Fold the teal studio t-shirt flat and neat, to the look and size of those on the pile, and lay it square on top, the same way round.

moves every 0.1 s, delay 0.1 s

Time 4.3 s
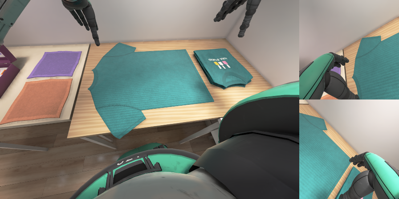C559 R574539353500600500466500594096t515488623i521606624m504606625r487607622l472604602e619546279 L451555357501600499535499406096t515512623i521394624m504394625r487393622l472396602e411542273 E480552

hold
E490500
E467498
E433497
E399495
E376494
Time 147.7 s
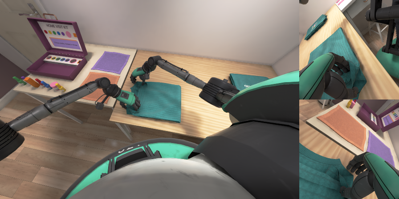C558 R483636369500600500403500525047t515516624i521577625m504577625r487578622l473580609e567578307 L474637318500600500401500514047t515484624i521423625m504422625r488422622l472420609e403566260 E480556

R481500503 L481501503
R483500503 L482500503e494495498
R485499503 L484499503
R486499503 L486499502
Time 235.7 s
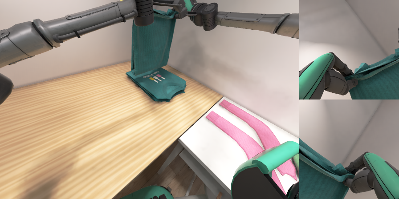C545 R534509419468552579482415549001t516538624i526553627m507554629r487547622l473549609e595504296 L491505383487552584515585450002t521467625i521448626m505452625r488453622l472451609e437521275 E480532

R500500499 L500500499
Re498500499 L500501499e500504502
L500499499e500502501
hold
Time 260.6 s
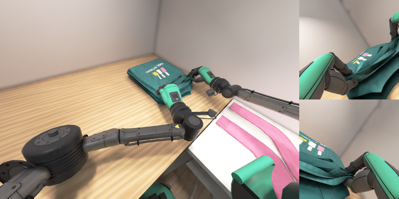C546 R568578378465569564470428562002t516537624i524554627m507554629r487547622l473549609e626538260 L528579339487569571523572434003t521468625i522449626m505451625r488453622l472451609e457566269 E480532

Rt501486500i501515500m498515497r499520500l500521500 Lt494509500i497485500m500480500r500479500l500479500
Rt501484501i500516500m499515498r500515500l501514499 Lt495512500i498482499m501483500r501485500
Ri499512499r501509500l501507499 L500499500t497510500m501490500r501494498
Ri500504499m500503500l501504499 Li499494500m500497500r500498499l501497500
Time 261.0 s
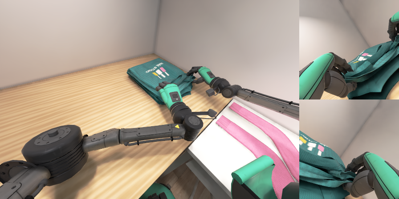C546 R568578378466569563470428563024t515528624i521567626m504568625r487567622l472569610e626538260 L528579339487569571523572434024t516473625i522435626m504432625r487431622l472431610e457566269 E480532

Rt500493500i500500499l500503500 Li500499500
Rt499494500 Lt499503500i500501500
Rt499494500i500499500
Li500501500
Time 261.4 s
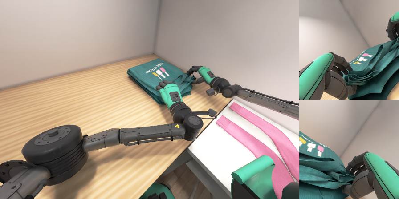C546 R568578378466569563470428563032t515524624i521571625m504571625r488570622l472573609e626538260 L528579339487569571523572434033t514477624i521429625m504429625r487429621l473428610e457566269 E480532

R500500500t500500501m500499500r500497500l500496500 L500499500t500502500
R500499500t500507499i500497499m500498499r500495500l500495500 L500498500
R500498500t501513498i500494499m500496499l500495500 Lt501501501
Ri500494499l500497500 L500498500t501499501
R500498500t500504499i500497500r500498500l500497500 L500498500
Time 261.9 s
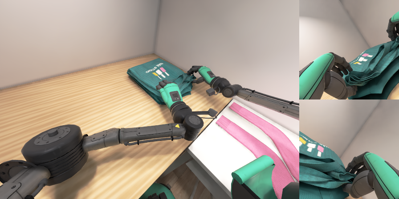C546 R568578378466570563470428563021t516532623i521567624m504568624r488566622l472568609e626538260 L528578339487569571523572434034t514478624i521430625m504429625r487429621l473428610e457566269 E480532

R501498499m500498500r500497500l500497500 L501498499500501500500
R503498496t499496501l500497500 L503499496t500499500
R505499493t499496502i500501501 L504499493500501500500
R507499491499500499500t499496502m500500501r500499500 L506499492499502500500
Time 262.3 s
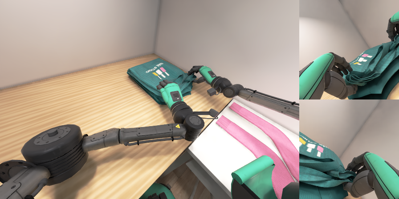C546 R569577377466569563470428563018t516532623i521565625m504566624r488563622l472565609e627538259 L529578338488569571522572434033t515477625i521430625m504429625r487429621l473428610e457566269 E480532

R508499491r500499500l500499500 L507499491e503507496
R508499490m500499500r500498500l500498500 L508499490499502500500e505510494
R507498490499500500500t500501500i500499500m500498500r500497500l500497500 L508499490499502500500e504509495
R508497489t500501500 L508497490499502500500
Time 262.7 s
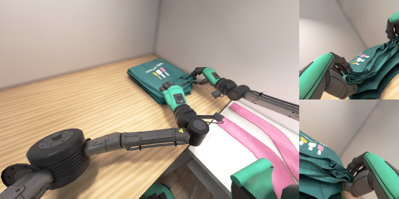C546 R573577373466570563470429564022t515529624i521566625m504565625r488562622l472563609e628538255 L532578334489570570520571432033t515477625i521430625m504429625r487429621l473428610e458568268 E480532

R508497489499499499500 L507497490499502500500
R509497489 L507497491499502499500
R509497489499500500500t500498500i500501500m500502500r500507500l500507500 L506497492499503499500
R509496489t500494500i500505500m500507500r500511500l500508500 L506496492
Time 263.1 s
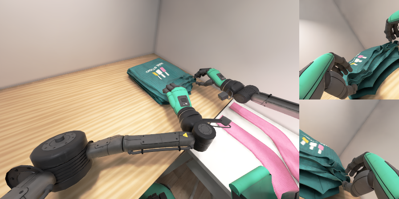C546 R576576369467571562469430564020t515530624i521565625m504564625r488560622l473562609e628534250 L535577330492571569519569431033t515477625i521430625m504429625r487429621l473428610e459569267 E480532

R508494489t500494500m500506500r500508500l501508500 L505494492500503500500
R508492489r500506500l500506500 L505492492500503500500
R508491490 L504490493500503500500
R507490491 L505489494500503500500
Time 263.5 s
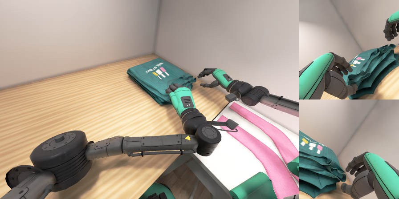C546 R580573364467572561469430565031t515524624i521570625m504570625r488570622l473571609e629531245 L538574327495572570516569430033t515477625i521430625m504429625r487429621l473428610e459569267 E480532

R507489491 L505488495500503500500
R506488492 L504487495500503500500
R506488492 L503487495500502500500e499492504
R505489493 L502488496500502500500e498489506
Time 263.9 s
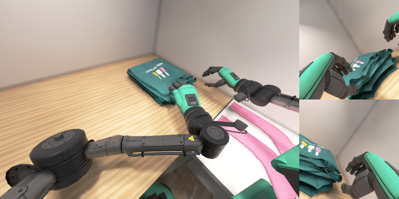C546 R582569361467572561469430565032t515524624i521570625m504570625r488571622l473572609e629526241 L540569325498572570513569429033t515477625i521430625m504429625r487429621l473428610e459568268 E480532

R505489494 L502489497500502500500e498489505
R504491495 L501490498500502500500
R502493497 L501492499
R501496498
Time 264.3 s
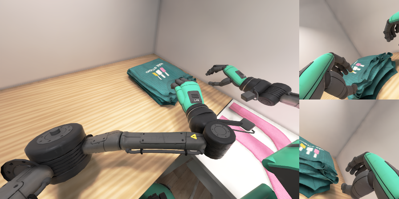C546 R584565359467572561469430565032t515524624i521570625m504570625r488571622l473572609e628522238 L540565324500572570511569429033t515477625i521430625m504429625r487429621l473428610e459565270 E480532

L500498500
R500500500
hold
hold
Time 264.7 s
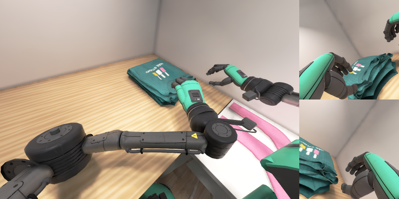C546 R584565359467572561469430565032t515524624i521570625m504570625r488571622l473572609e628521237 L540564324500572570511569429033t515477625i521430625m504429625r487429621l473428610e459564270 E480532

R497497501498499499500
R493495503496499497500
R490495504494499496500
R489495505494498496500
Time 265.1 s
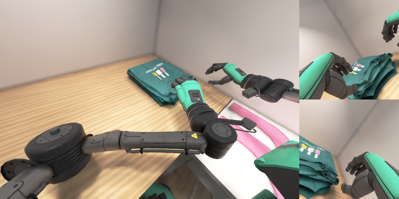C546 R583564359468575558467434567032t515524624i521570625m504570625r488571622l473572609e627518239 L540564324500572570511569429033t515477625i521430625m504429625r487429621l473428610e459564270 E480532

R488495506493498496500
R487495507492498495500
R485496507492498495500
R485497507492498495500
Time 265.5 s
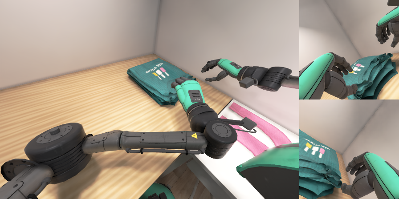C546 R578562362471582549461443573032t515524624i521570625m504570625r488571622l473572609e624508245 L540564324500572570511569429033t515477625i521430625m504429625r487429621l473428610e459564270 E480532

R485498507492497495500
R485499508491497495500
R485501508491497494500
R485503508492498494500
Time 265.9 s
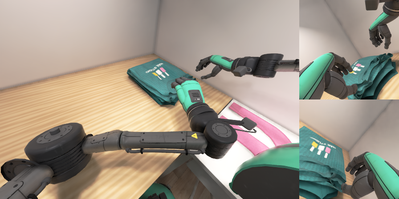C546 R572562364476590537454456577032t515524624i521570625m504570625r488571622l473572609e616494255 L540564324500572570511569429033t515477625i521430625m504429625r487429621l473428610e459564270 E480532

R486505507493498494500
R488506507493498495500
R489507507493498495500
R490507507494498496500
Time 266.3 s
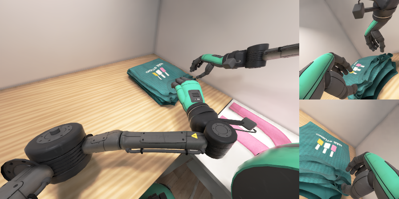C546 R566565367482595526449468580032t515524624i521570625m504570625r488571622l473572609e605484265 L540564324500572570511569429033t515477625i521430625m504429625r487429621l473428610e459564270 E480532

R491507505495498496500
R493506504496499497500e486496512
R496504502497499498500e493499507
Re498501502
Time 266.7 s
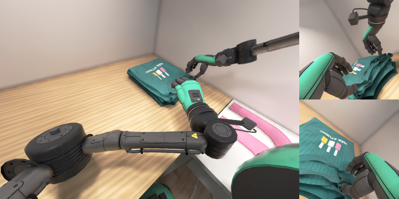C546 R563568369487597519446477581032t515524624i521570625m504570625r488571622l473572609e596480272 L540564324500572570511569429033t515477625i521430625m504429625r487429621l473428610e459564270 E480532

R500499500500500500500
hold
Rt500503500i500497500m500497500r500497500l500497500
R499501500499500499500i500498500m500499500r500495500l500495500
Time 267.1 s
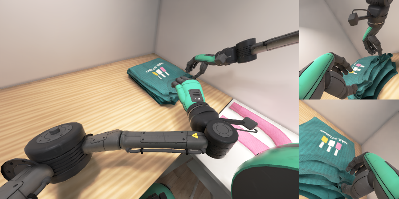C546 R563567369487597518445478581031t515524624i521570625m504570625r488571622l473572609e595480273 L540564324500572570511569429033t515477625i521430625m504429625r487429621l473428610e459564270 E480532

R498503501498500499500t501512498i500494499m500497499
R497504502497500498500t500503500i500497500m500497500e493499507
R498505503497500497500t501508498i500495499m500497499e492499508
R499506503496499497500t500497501i500500501m500499501e491499509
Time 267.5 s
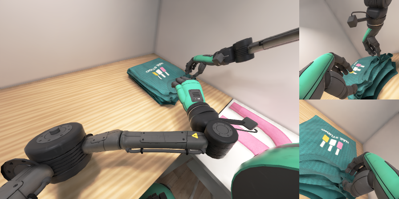C546 R562569369489598515445481581020t515531624i521565625m504566625r488566622l473568609e593480274 L540564324500572570511569429033t515477625i521430625m504429625r487429621l473428610e459564270 E480532

R498507501496499498500t500503500i500498500m500499500
R498507501497499498500t501510497i500494498m500498499
R499508500498500498500t499497501i500501500m500499500
R500508500498500498500t499494501e501504505
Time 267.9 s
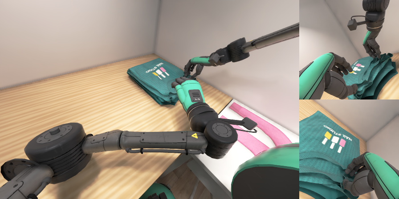C546 R562572370493599510443487581011t516537622i521561624m504565624r488566622l473568609e590480278 L540564324500572570511569429033t515477625i521430625m504429625r487429621l473428610e459564270 E480532

R500507500m500501501
hold
R500501500
hold
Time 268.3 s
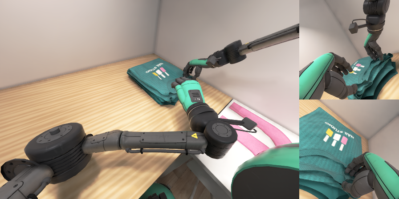C546 R562575370494599509443489582022t515528624i521565625m504565625r488566622l473568609e590481280 L540564324500572570511569429033t515477625i521430625m504429625r487429621l473428610e459564270 E480532

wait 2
Rt500503500i500497500m500497500r500497500l500497500
Rt500505500i500495500m500495500r500494500l500495500
Ri500495500l500494500
Rt500504500i500495500m500495500r500494500l500494500
Rt500504500i500495500m500495500r500494500l500494500
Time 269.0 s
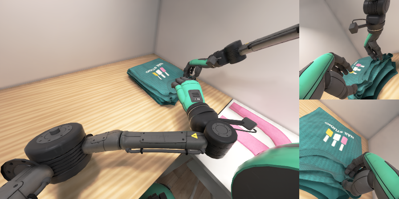C546 R562575370494599509443489582013t515533624i521561625m504561625r488561622l473562609e590481280 L540564324500572570511569429033t515477625i521430625m504429625r487429621l473428610e459564270 E480532

Rt500504500i500495500m500495500r500494500l500494500
Rt500504500i500494500m500495500r500494500l500494500
Rt500504500i500494500m500495500r500494500l500494500
Rt500504500i500494500m500495500r500494500l500494500
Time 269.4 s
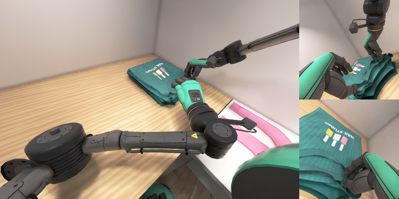C546 R562575370494599509443489582003t515537624i521555626m504555625r488554622l472555610e590481280 L540564324500572570511569429033t515477625i521430625m504429625r487429621l473428610e459564270 E480532

Rt500505500i500493499m500495500r500494499l500495500
Rt500506500m500494500
hold
Rt501514495i499491496m500496497
